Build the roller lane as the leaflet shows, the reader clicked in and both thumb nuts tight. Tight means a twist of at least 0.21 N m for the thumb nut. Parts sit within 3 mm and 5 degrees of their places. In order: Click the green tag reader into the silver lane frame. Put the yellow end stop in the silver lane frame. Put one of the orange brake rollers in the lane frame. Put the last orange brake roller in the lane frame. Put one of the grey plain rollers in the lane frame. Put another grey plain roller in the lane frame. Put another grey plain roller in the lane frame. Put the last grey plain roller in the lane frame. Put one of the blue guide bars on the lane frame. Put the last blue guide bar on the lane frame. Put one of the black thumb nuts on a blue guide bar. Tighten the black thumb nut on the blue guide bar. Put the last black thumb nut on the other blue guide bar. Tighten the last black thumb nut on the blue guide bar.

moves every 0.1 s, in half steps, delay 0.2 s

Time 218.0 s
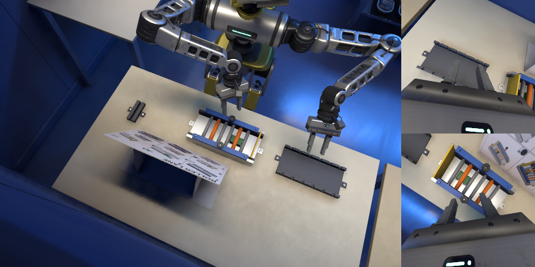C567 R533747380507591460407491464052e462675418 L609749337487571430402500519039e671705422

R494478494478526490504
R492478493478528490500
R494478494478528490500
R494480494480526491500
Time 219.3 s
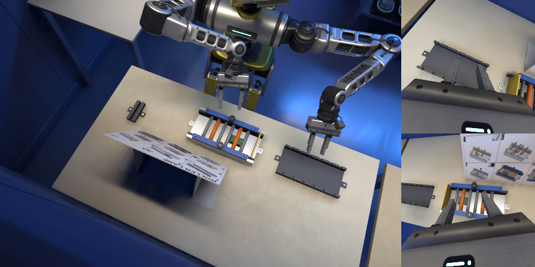C567 R529736377495571429400501508060e466668421 L609749338487571430402500519039e671705422

hold
hold
hold
hold
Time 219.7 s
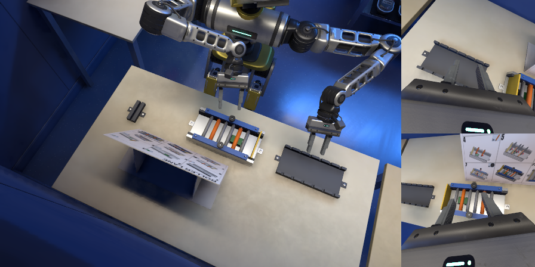C567 R529736377495571430400501508060e466668421 L609749338487571430402500519039e671705422

hold
hold
hold
hold
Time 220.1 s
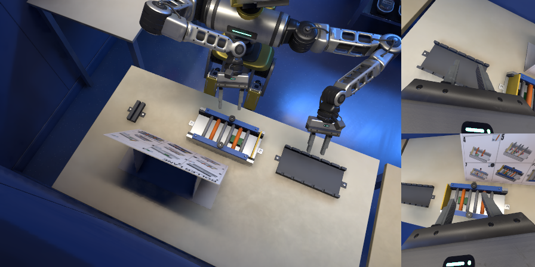C567 R529736377495571430400501508060e466668421 L609749338487571430402500519039e671705422

done
